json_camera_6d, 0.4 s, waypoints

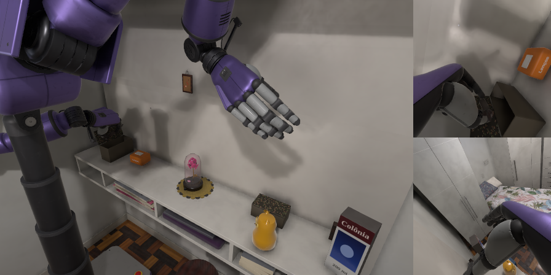R 236 -97 760, 82 49 31, 0 54 -84, 168, tips 26 -19 216, 37 182 218, 7 183 219, -22 184 213, -49 181 180. L -596 -26 1504, -24 47 85, -68 54 -49, 26, tips 27 -47 218, 26 -119 220, 11 -79 110, -18 -75 98, -39 -73 89. Camera 800, 1 -90 -43
{"right": {"position": [0.236, -0.097, 0.760], "rotation": [0.577, -0.688, -0.439, 0.000, 0.538, -0.843], "gripper": 0.168, "thumb": [0.026, -0.019, 0.216], "index": [0.037, 0.182, 0.218], "middle": [0.007, 0.183, 0.219], "ring": [-0.022, 0.184, 0.213], "little": [-0.049, 0.181, 0.180]}, "left": {"position": [-0.596, -0.026, 1.504], "rotation": [0.695, 0.693, -0.191, -0.679, 0.545, -0.493], "gripper": 0.026, "thumb": [0.027, -0.047, 0.218], "index": [0.026, -0.119, 0.220], "middle": [0.011, -0.079, 0.110], "ring": [-0.018, -0.075, 0.098], "little": [-0.039, -0.073, 0.089]}}

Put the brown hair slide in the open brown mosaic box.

{"right": {"position": [0.236, -0.097, 0.760], "rotation": [0.577, -0.689, -0.440, -0.004, 0.536, -0.844], "gripper": 0.168, "thumb": [0.026, -0.018, 0.216], "index": [0.037, 0.182, 0.218], "middle": [0.007, 0.183, 0.219], "ring": [-0.022, 0.184, 0.213], "little": [-0.049, 0.181, 0.180]}, "left": {"position": [-0.576, -0.013, 1.545], "rotation": [0.701, 0.636, -0.322, -0.688, 0.486, -0.539], "gripper": 0.010, "thumb": [0.029, -0.057, 0.216], "index": [0.027, -0.110, 0.218], "middle": [0.011, -0.079, 0.110], "ring": [-0.018, -0.075, 0.098], "little": [-0.037, -0.072, 0.090]}}
